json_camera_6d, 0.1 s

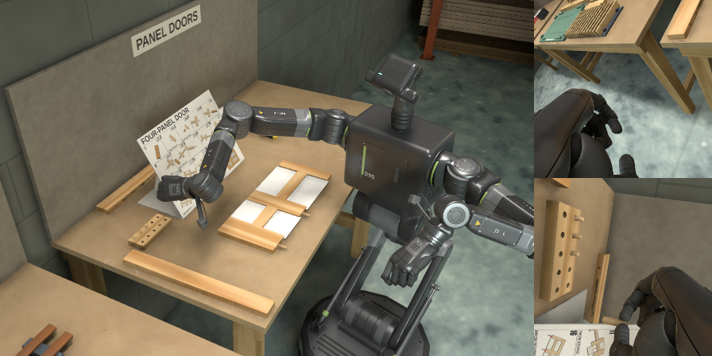R -291 49 1614, -12 1 99, -99 7 -12, 0, tips 17 36 106, 19 53 108, 7 45 64, -10 41 58, -22 41 52. L 330 258 1299, -1 83 56, 88 -26 40, 15, tips 17 -26 106, 17 -68 108, 6 -44 74, -10 -40 66, -22 -39 59. Base. Camera 1100, 1 -82 -57
{"right": {"position": [-0.291, 0.049, 1.614], "rotation": [0.072, 0.997, -0.002, -0.990, 0.071, -0.119], "gripper": 0.000, "thumb": [0.017, 0.036, 0.106], "index": [0.019, 0.053, 0.108], "middle": [0.007, 0.045, 0.064], "ring": [-0.010, 0.041, 0.058], "little": [-0.022, 0.041, 0.052]}, "left": {"position": [0.330, 0.258, 1.299], "rotation": [-0.479, -0.500, 0.722, 0.878, -0.259, 0.403], "gripper": 0.015, "thumb": [0.017, -0.026, 0.106], "index": [0.017, -0.068, 0.108], "middle": [0.006, -0.044, 0.074], "ring": [-0.010, -0.040, 0.066], "little": [-0.022, -0.039, 0.059]}, "base": [0.000, 0.000, 0.000]}

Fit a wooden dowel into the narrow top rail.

{"right": {"position": [-0.291, 0.049, 1.614], "rotation": [0.072, 0.997, -0.001, -0.990, 0.071, -0.118], "gripper": 0.000, "thumb": [0.018, 0.039, 0.104], "index": [0.020, 0.050, 0.107], "middle": [0.007, 0.045, 0.065], "ring": [-0.010, 0.042, 0.057], "little": [-0.021, 0.041, 0.052]}, "left": {"position": [0.330, 0.258, 1.300], "rotation": [-0.479, -0.499, 0.723, 0.878, -0.257, 0.404], "gripper": 0.015, "thumb": [0.017, -0.025, 0.107], "index": [0.017, -0.068, 0.107], "middle": [0.006, -0.044, 0.074], "ring": [-0.010, -0.040, 0.065], "little": [-0.022, -0.039, 0.059]}, "base": [0.000, 0.001, -0.004]}
